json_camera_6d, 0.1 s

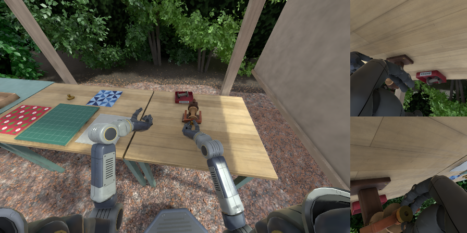R 100 39 677, 13 -71 70, -72 42 56, 16, tips 9 32 123, 25 64 125, 5 61 124, -10 43 56, -22 42 51. L -156 -14 594, 13 -71 70, -54 -64 -55, 40, tips 15 -19 125, 23 -74 126, 6 -74 125, -10 -40 66, -21 -39 59. Base. Camera 637, 0 -70 -71
{"right": {"position": [0.100, 0.039, 0.677], "rotation": [0.683, 0.572, 0.453, -0.718, 0.417, 0.557], "gripper": 0.016, "thumb": [0.009, 0.032, 0.123], "index": [0.025, 0.064, 0.125], "middle": [0.005, 0.061, 0.124], "ring": [-0.010, 0.043, 0.056], "little": [-0.022, 0.042, 0.051]}, "left": {"position": [-0.156, -0.014, 0.594], "rotation": [-0.832, 0.301, 0.466, -0.538, -0.642, -0.546], "gripper": 0.040, "thumb": [0.015, -0.019, 0.125], "index": [0.023, -0.074, 0.126], "middle": [0.006, -0.074, 0.125], "ring": [-0.010, -0.040, 0.066], "little": [-0.021, -0.039, 0.059]}, "base": [0.000, 0.000, 0.000]}

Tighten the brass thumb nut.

{"right": {"position": [0.100, 0.041, 0.678], "rotation": [0.547, 0.635, 0.545, -0.827, 0.309, 0.470], "gripper": 0.000, "thumb": [0.026, 0.067, 0.106], "index": [0.021, 0.045, 0.117], "middle": [0.005, 0.046, 0.117], "ring": [-0.010, 0.042, 0.056], "little": [-0.022, 0.042, 0.051]}, "left": {"position": [-0.156, -0.013, 0.594], "rotation": [-0.832, 0.301, 0.466, -0.538, -0.642, -0.546], "gripper": 0.040, "thumb": [0.015, -0.019, 0.125], "index": [0.023, -0.073, 0.126], "middle": [0.006, -0.075, 0.125], "ring": [-0.010, -0.040, 0.066], "little": [-0.022, -0.039, 0.059]}, "base": [0.000, 0.000, 0.000]}
